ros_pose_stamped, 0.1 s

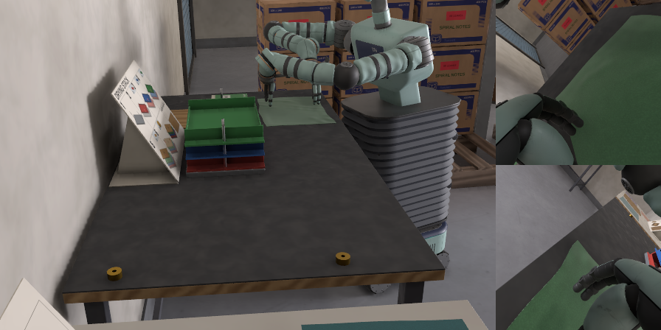R 396 9 864, 0 1 -100, 33 94 1, 55, tips 12 6 105, 18 74 106, 3 74 105. L 561 -55 863, 0 0 -100, 33 94 0, 56, tips 13 -5 105, 18 -73 105, 3 -74 105. Base. Camera 1392 1750 1444, -35 -85 -39, -92 39 -3
right_pose: {position: {x: 0.3962, y: 0.0090, z: 0.8638}, orientation: {x: -0.166, y: -0.986, z: -0.003, w: 0.002}}
right_gripper: {position: 0.0553}
right_thumb: {thumb_x: 0.0123, thumb_y: 0.0057, thumb_z: 0.1048}
right_index: {index_x: 0.0179, index_y: 0.0737, index_z: 0.1057}
right_middle: {middle_x: 0.0032, middle_y: 0.0735, middle_z: 0.1053}
left_pose: {position: {x: 0.5611, y: -0.0551, z: 0.8628}, orientation: {x: 0.169, y: 0.986, z: 0.001, w: 0.002}}
left_gripper: {position: 0.0558}
left_thumb: {thumb_x: 0.0125, thumb_y: -0.0051, thumb_z: 0.1046}
left_index: {index_x: 0.0179, index_y: -0.0734, index_z: 0.1053}
left_middle: {middle_x: 0.0035, middle_y: -0.0735, middle_z: 0.1051}
base: {forward: 0.0000, left: 0.0000, turn_left: 0.000}

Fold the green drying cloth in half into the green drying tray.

right_pose: {position: {x: 0.3963, y: 0.0087, z: 0.8510}, orientation: {x: -0.166, y: -0.986, z: -0.003, w: 0.002}}
right_gripper: {position: 0.0554}
right_thumb: {thumb_x: 0.0123, thumb_y: 0.0055, thumb_z: 0.1048}
right_index: {index_x: 0.0179, index_y: 0.0739, index_z: 0.1057}
right_middle: {middle_x: 0.0033, middle_y: 0.0731, middle_z: 0.1054}
left_pose: {position: {x: 0.5610, y: -0.0552, z: 0.8502}, orientation: {x: 0.169, y: 0.986, z: 0.001, w: 0.002}}
left_gripper: {position: 0.0562}
left_thumb: {thumb_x: 0.0126, thumb_y: -0.0047, thumb_z: 0.1046}
left_index: {index_x: 0.0179, index_y: -0.0730, index_z: 0.1053}
left_middle: {middle_x: 0.0035, middle_y: -0.0731, middle_z: 0.1052}
